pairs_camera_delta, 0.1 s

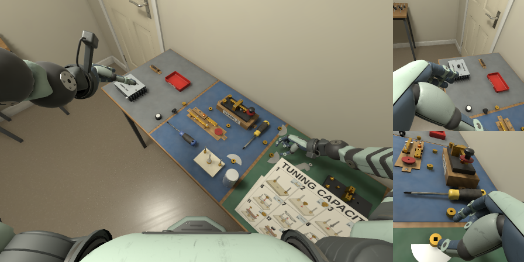R 364 79 762, -51 55 66, -23 -83 51, 20, tips 13 17 104, 13 62 105, 5 36 62, -8 34 55. L -197 -142 458, 58 -10 81, 76 43 -49, 81, tips 13 10 103, 18 -89 104, 3 -89 105, -11 -90 102. Base. Head 0 58. Camera 747, 0 -53 -85

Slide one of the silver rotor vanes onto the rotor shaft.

R: position x=-10 y=+14 z=+15 rotation rx=-0.1 ry=+0.1 rz=+0.2 grip=+1 thumb thumb_x=+0 thumb_y=+0 thumb_z=+0 index index_x=+0 index_y=+0 index_z=+0 middle middle_x=+0 middle_y=+0 middle_z=+0 ring ring_x=+0 ring_y=+0 ring_z=+0 | L: position x=+0 y=+0 z=+0 | base forward=+0 left=+0 turn_left=+0.0 | head pan=-0.1 tilt=-0.1
